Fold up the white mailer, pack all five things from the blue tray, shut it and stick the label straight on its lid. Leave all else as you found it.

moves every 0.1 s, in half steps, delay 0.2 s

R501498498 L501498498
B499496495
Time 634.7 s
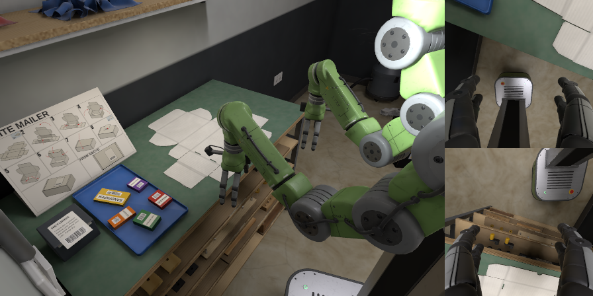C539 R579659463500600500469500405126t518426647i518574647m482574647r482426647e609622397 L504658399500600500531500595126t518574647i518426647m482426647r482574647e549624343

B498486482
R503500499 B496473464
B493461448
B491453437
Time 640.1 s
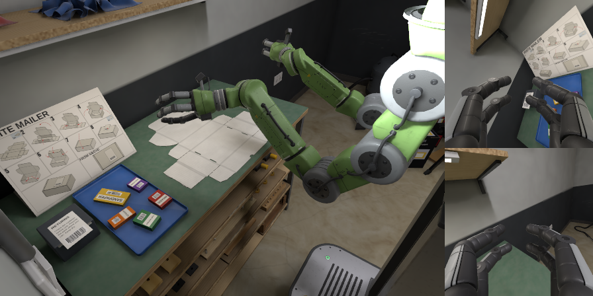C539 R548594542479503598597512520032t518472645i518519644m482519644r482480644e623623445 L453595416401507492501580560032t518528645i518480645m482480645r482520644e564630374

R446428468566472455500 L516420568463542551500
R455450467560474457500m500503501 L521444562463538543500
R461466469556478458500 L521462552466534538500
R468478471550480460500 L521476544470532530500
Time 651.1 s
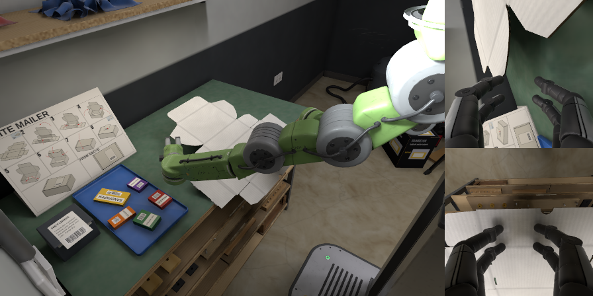C539 R550684457466591526440500420050t518467646i518533647m482533647r482467646e648620433 L445666454478541588494590457050t519533647i518467647m482467646r482533647e523603376

L540484563501510502500
Ri500500499 L540486560500510500500
R498496501501500502500 L535486553501510502500
R491478504507500510500 L517478525505512506500
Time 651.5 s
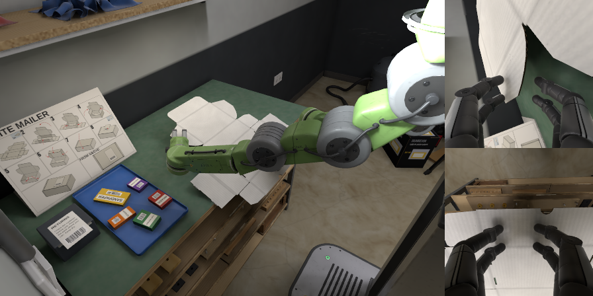C539 R550684457466591525440500420050t518467646i518533647m482533647r482467646e648621433 L451664465483541590492590457050t519533647i518467647m482467646r482533647e526605381

R480456510513502518500 L499474496507512512500
R471446515517502522500 L492476486506508511500
R459448519519500526500
R437460533524500532500 Lt500499500
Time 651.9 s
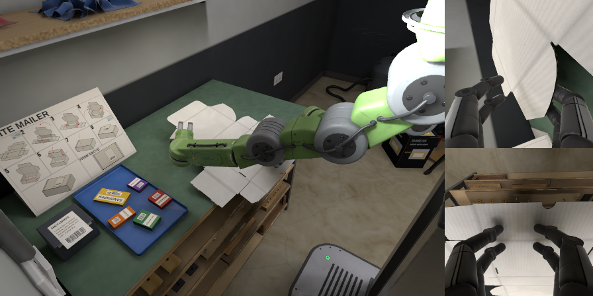C539 R548680458461587529439500420050t518467646i518533646m482533647r482467646e649621433 L455660472488538592485591460051t519533647i518467647m482467646r482533647e526604383

R421470545528500537500
R429486542524500532500
R450500530517500522500
R475514517510500513500
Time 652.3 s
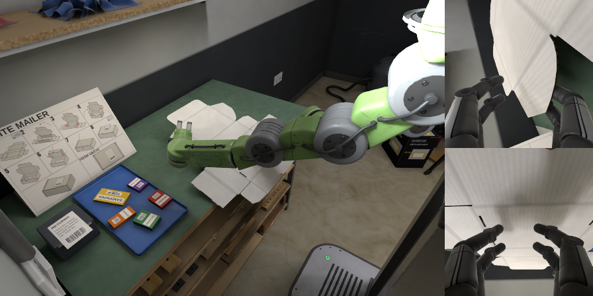C539 R535671465445572543439500421050t518467646i518533646m482533647r482467646e647623433 L455659471489537592482591462050t519533647i518467647m482467646r482533647e525604383

R492526506 L508494497502504503500
R500530503 L524476492504520515500
R500528503 L544456485503536528500
R502524503i500501501 L558452481507544535500
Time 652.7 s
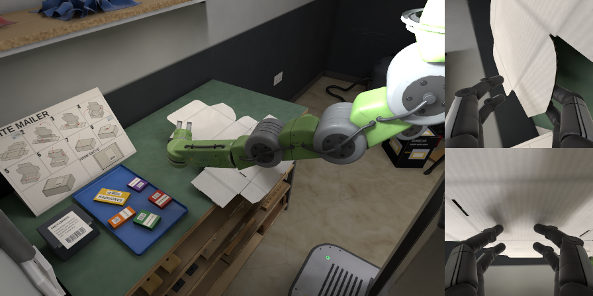C539 R527673469438562548439500421050t518467646i518533646m482533647r482467646e643626433 L455659471490536593481591462050t519533647i518467647m482467646r482533647e525604382

L566460480511546537500
Ri500501502 L568470484515546536500t500498499
Rt501501501i500502502 L570474482521544537500
L572478476525544536500
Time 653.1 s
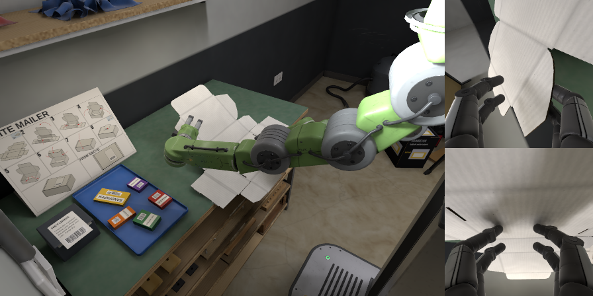C539 R527675469437561548439500421050t518466646i518532645m482533647r482467646e642626433 L466650467508532595452584476052t518535647i518467647m482467646r482533647e528607379

Rt501502501i500503502 L573482470529544535500t500496500
Ri500503502 L568488464533542533500t500496500
R504512502 L564492459534540532500t500495500
L563496455533536533500t500497500
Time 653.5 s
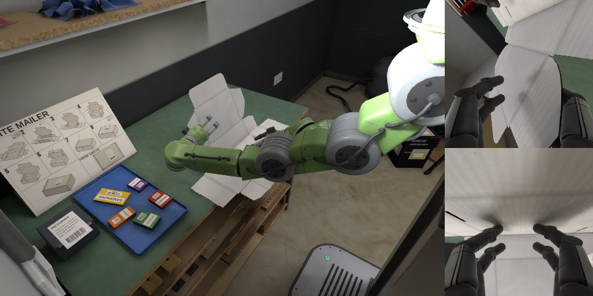C539 R527676469437562548439500421049t518467647i518532646m482533647r482467646e642626433 L480646462530521593428569507052t518535646i518467647m482467646r482533647e531611376

Ri500503501 L564504452531532534500t500497500
Ri500504501 L564512452528526537500
Rt501501499 L562518453525520536500
Ri500504501 L561526454524518535500
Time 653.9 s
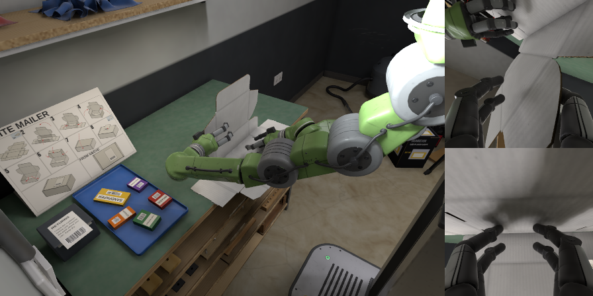C539 R527676469437561548439500421049t518467647i518532647m482533647r482467646e642626433 L493645452548511587419544540051t518533647i518467647m482467646r482533647e532614373

L556534455524516535500
Ri500505501 L553542457523516533500
Rt500501500 L548544461522514529500
L530530477513510518500
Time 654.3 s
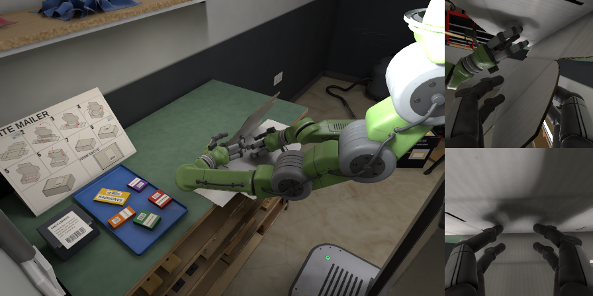C539 R527676469437561548439500420049t519467646i518532647m482533647r482467646e642626433 L506650443556510582418513555050t518533647i518467647m482467646r482533647e540621369

hold
Ri500505501 L503500500t501497499
hold
hold
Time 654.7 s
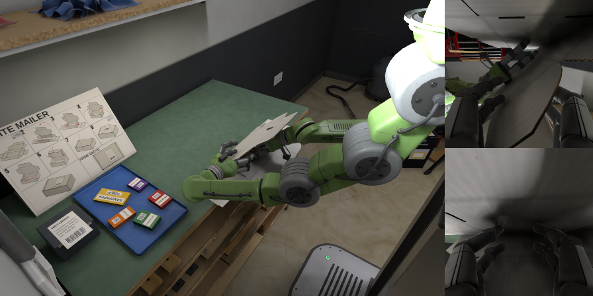C539 R527676469437561548439499420049t518467646i518532647m482533647r482467646e642626433 L512656437560510579421496561051t518534647i518467647m482467646r482533647e544623367

Ri500506501
L495496504496498495500
R503512500502500499500 L471472525484490479500m500499501
L442448549471482459500t500497500
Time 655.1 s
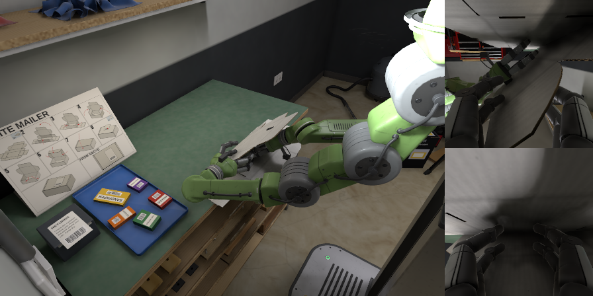C539 R527676469437561548439499421049t518467646i518532647m482533647r482467646e642626433 L512656437560510579421496561051t519533646i518467647m482467646r482533647e543623367

L419444562465476447500
Ri500506501 L406458558462472443500m500501500
L397476550459466446500t499500500e441448522
R506506498498502497500t500500501 L393490534460460450500t499501500e450454513
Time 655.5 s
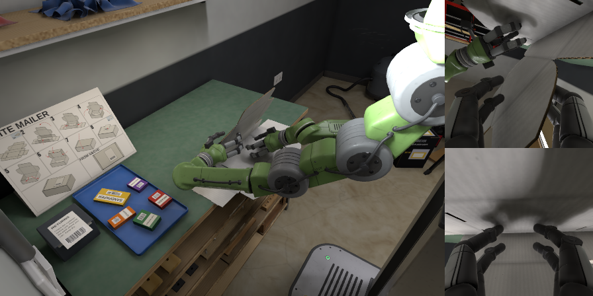C539 R527676469437561548439500420049t518467646i518532646m482533647r482467646e642626433 L499647447553509584418531548048t519531646i518467647m482466647r482533647e537618370

R523478487486508491500i500506501 L396500498465462464500e458462497
R544450472472516486500i500506501 L403502465471470475500t500502500
R560448460459532496500i500499500 L425496441473478481500
R573474454452550509500t500500499i500496499 L454494432468484484500
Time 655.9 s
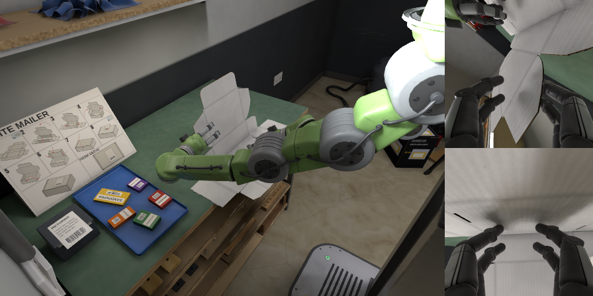C539 R530673468441566546436497423054t518467647i518537647m482533647r482467646e643625433 L477646451536518592426565516049t518532646i518467647m482467647r482533647e526608373

R579492455449560516500 L499492443450488480500
R577496459450562517500 L540490460433492475500
R575500463449564519500i500498500 L561492469424492470500
R570504467449564519500i500499500 L565496476420492470500
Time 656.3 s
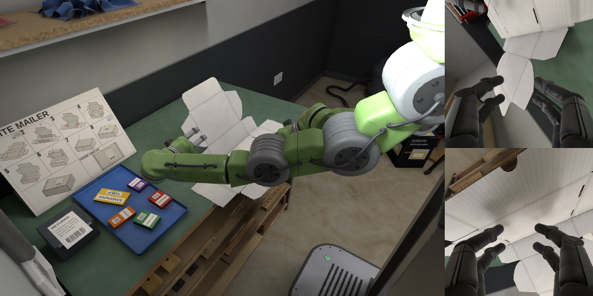C539 R544668459451577540416471454051t518468646i518534647m482533647r482467646e651621433 L470645439530539587435575488050t518533646i518467647m482467647r482533647e524605368

R560514477449564521500e547496499 L568514504422492486500
R549524488448564524500e546510495 L571534537423494508500e553486553
R538536504449562526500e543514487 L576550563427496526500e565498566
R525540513453556528500e536506481 L576554578429496536500
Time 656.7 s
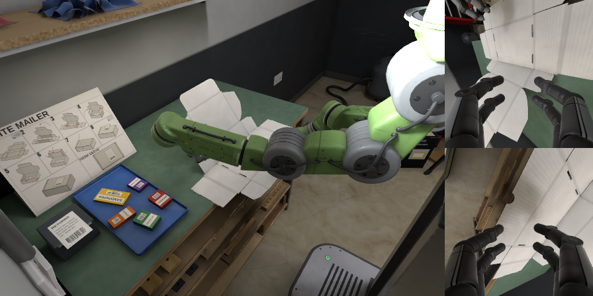C539 R557670453455583532414450508050t518467646i518533647m482533647r482467646e661618434 L484648436532575557448565444050t518533646i518467647m482467647r482533647e534604372

R510552520464544522500e516510481 L573564580435498540500e536508548
R494556522476528515500 L564570572442498536500
R475536527489514508500 L545588549459500526500
R466510528 L524600525478500514500
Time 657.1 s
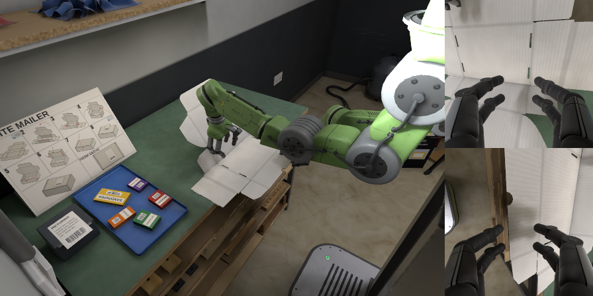C539 R561680455451584524434446552050t518467646i518533647m482533647r482467646e668620431 L497661450509598515440518422050t518533646i518467647m482467647r482533647e547605386

R473496518 L508582504492500506500
R489494506 L502544499
R502476496 L502522496
R505452494500500500500 L503516498
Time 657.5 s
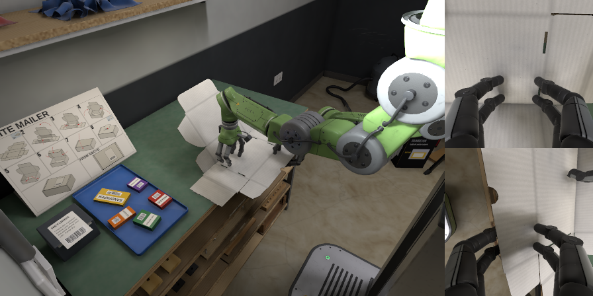C539 R555683460450583523437446557050t518467646i518533647m482533647r482467646e662623429 L501678455500600499440499420050t518533646i518467647m482467647r482533647e550607396

R499440498 L504518495m500499500
R486440505t500501500
R476444511 Lm500498500
R468446514t500504500
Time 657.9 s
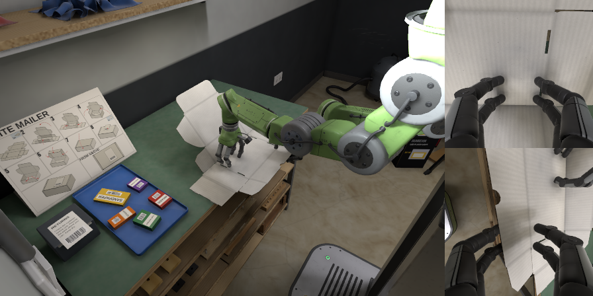C539 R556674460450583524437446556053t518464647i518533647m482533647r482467646e662621429 L501678455499600501440500420049t518533646i518468646m482468647r482534647e550608396

R460452517t500506500
R456458521t500506499i500494499m500493499r500507499
R448468524t500511497i500484496m500484496r500517496 Li500499502
R444476525t500516496i500478494m500478494r500524494 Lt501500501i500498502r500498500
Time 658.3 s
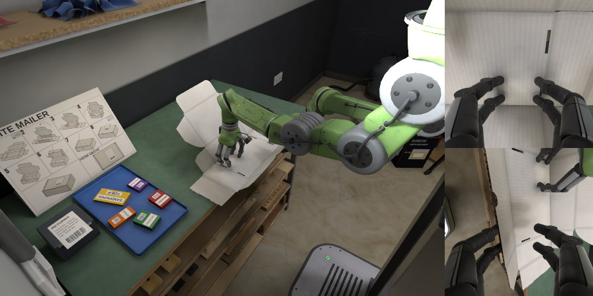C539 R550664463450583523437446556054t518464647i518533647m482533647r482466647e656621430 L501679455499600500440500420049t518533646i518468646m482468646r482534647e550608396

R442488526t500509498i500488498m500488497r500516497 Lm500498500
R443498528t500506500i500495500m500495500
R446512528i500502502m500502502r500505500 Lm500499500
R451520525t500493502i500516504m500516504r500489503 Lm500501500
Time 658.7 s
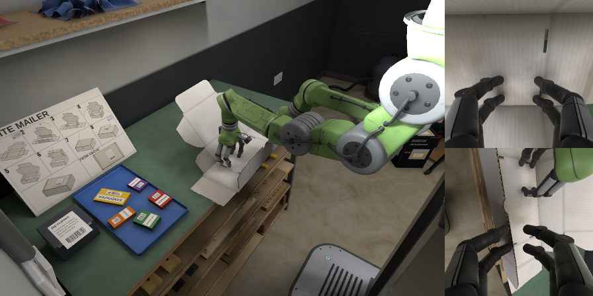C539 R539661469450584523437447557023t518476644i518515642m482514642r482479644e645621433 L501679456499600501440500420050t519533647i518467646m482467646r482533646e550608396

R469516516t500490502i500518503m500518503r500484503 Lt500501500
R491506504t500500501i500501502m500501502r500496502
R520496493i500496501m500496501r500503501
R540486483i500495500m500495500r500505500 Lt499501500
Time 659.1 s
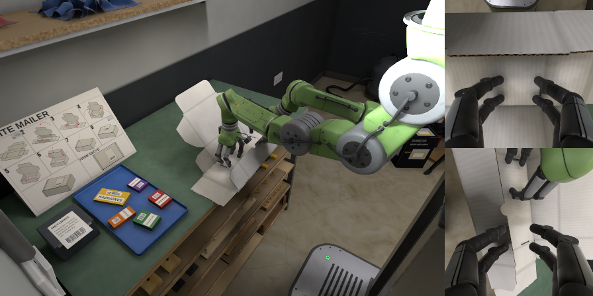C539 R531663473450584523437447557043t518470647i518529646m482528646r482471646e635621436 L501679456500600501440500420050t519533647i518467646m482467646r482533646e550608396

R552478479t500505500i500495500m500494500r500506500
R554472479t500505500i500494500m500494500r500506500
R551468484499490496500t501500500r500501500
R547466489499478488500i500494500m500494500r500498500
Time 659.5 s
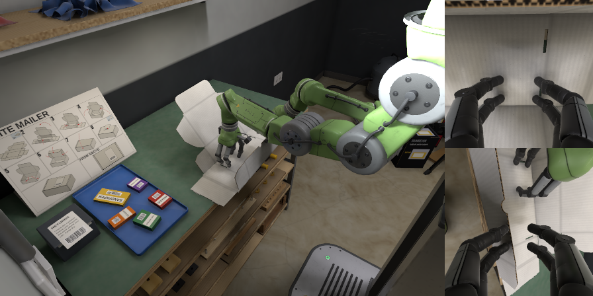C539 R539660470450583523437446556029t518476647i518522647m482521647r482476647e641621434 L501679456500600501440500420050t518533647i518467646m482467646r482533646e550608396

R540472497499458478500t500497500i500494500m500494500 Lr500500501
R535480506497440470500i500494500m500494500
R538488514499426473500i500494500m500494500
R546494521498420481500i500494500m500494500 Li500500502
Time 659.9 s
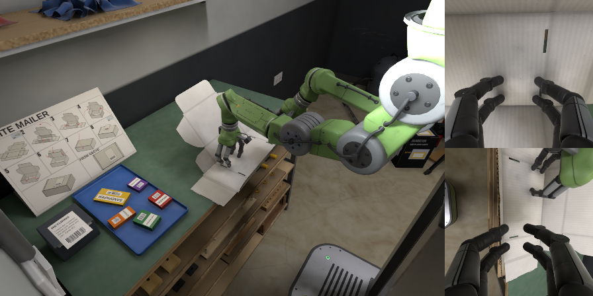C539 R548654468455588513422454542023t519476647i518515647m482514647r482475647e646618432 L501679456499600501440500420050t518533647i518467646m482467646r482533646e550608396

R558506527499416496500i500494500m500494500
R567510532499416508500i500494500m500494500
R570518532498418514500t500509497i500488494m500488494r500513496
R566522530499420516500t500502500i500497500m500498500r500502500
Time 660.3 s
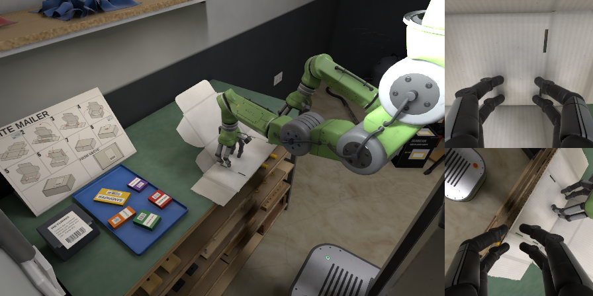C539 R558654472462592489408461492016t518476647i518508647m482507647r482475647e642615435 L501679456500600501440501420050t518533647i518467647m482467646r482533647e550608396

R558540524505422526500t500504500r500504500 Li500499501
R498498497500498500500t500502501i500503502m500504502r500502501 L499500498500500500500
hold
Rt500504500r500504500
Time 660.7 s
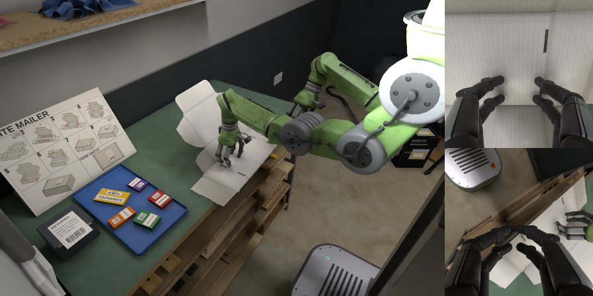C539 R566656476462589476418455465007t518480646i518503647m482503647r482480646e641616436 L501679456500600501440501420050t518533647i518467647m482467646r482533647e550608396

Rt500504500r500504500 Li500499500
R503500498t500504500r500504500 Lr500500499
Rt500504500r500504500
Rt500504500r500504500 Li500500499
Rt500504500r500504500
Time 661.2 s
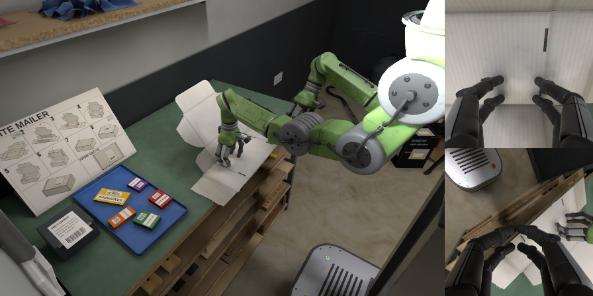C539 R566656475462589476418455464001t518486646i518504646m482504646r482486646e642616436 L501678456500600501440501420050t518533647i518467647m482467646r482533647e550608396

Rt500504500r500504500
Rt500504500r500504500
Rt500505500r500505500
Rt500505500r500505500
Rt500504499i500494498m500495498r500505498
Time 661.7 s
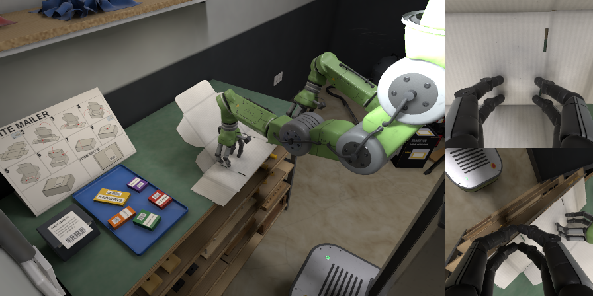C539 R565656476462589476418455464000t518491647i518505647m482505647r482491647e642616436 L501679456500600501440501420051t518533647i518467646m482467646r482533646e550608396

Rt500504498i500493497m500493497r500506497
Rt500504498r500506497
hold
Rm500494498
hold
Rr500505498
Rt500503498i500494498
R502502499501498502500
R513514510501476512500i500495498m500495498
R524528525501450522500
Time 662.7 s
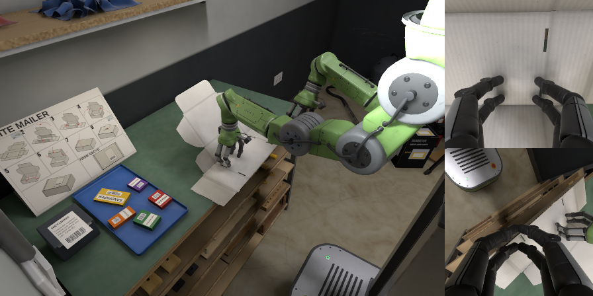C539 R566656475462589476418455464000t518492647i518505647m482505647r482492647e642616436 L501679456500600501440501420050t518533647i518467646m482467646r482533646e550608396

R529536531503436528500
R529540531506438528500
R527562522515456524500r500505498 Lt501500500
R524580515526476518500r500504498
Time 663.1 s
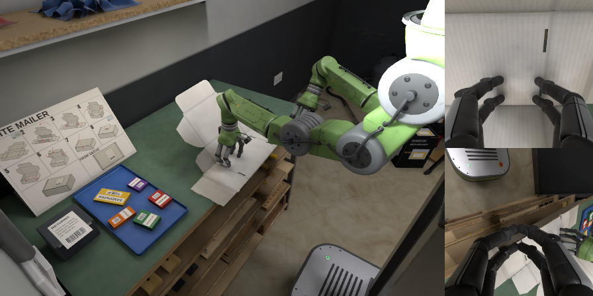C539 R570662480459583463443445439000t518492647i518505647m482505647r482492647e640618439 L501679456500600501440501420050t518533647i518467646m482467646r482533646e550608396

R502572513524490515500t500503498m500495497 Lt501499500
R477542523515498514500 Lt500499500
R453510531501500504500
R443490531486500495500i500496498
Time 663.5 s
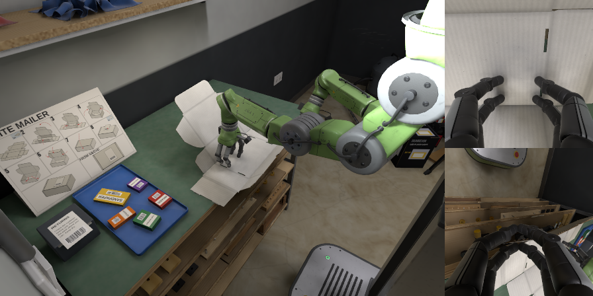C539 R572675485454582467462448423000t518492646i518504647m482505647r482493646e641625439 L501679456500600501440501420050t519533647i518467646m482467646r482533646e550608396

R435482524479498488500
R433486511476498485500m500496498
R430488498482500489500i500497498
R431492485488500491500t500503499r500503498
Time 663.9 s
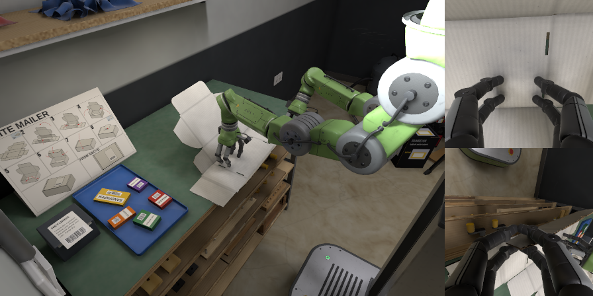C539 R560675490457580458461442428000t518492646i518504646m482505646r482493646e632623451 L501679456499600501440501420050t519533647i518467646m482467646r482533646e550608396

R433492478495500494500
R435492474496502495500
R448496461498502497500r500503499
R466502445498502497500
